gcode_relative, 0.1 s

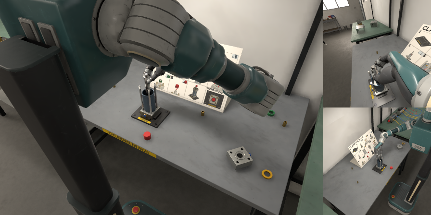R 380 108 211, -55 43 -72, 60 80 2, 12, tips 15 34 125, 24 62 125, 6 60 125, -10 43 56, -22 42 51. Base. Camera -249 -388 771, 61 42 -67, 53 -85 -6

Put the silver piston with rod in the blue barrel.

G91 G1 X-0.4 Y0.1 Z-2.0 A0.0 B0.0 C0.0 S0.2
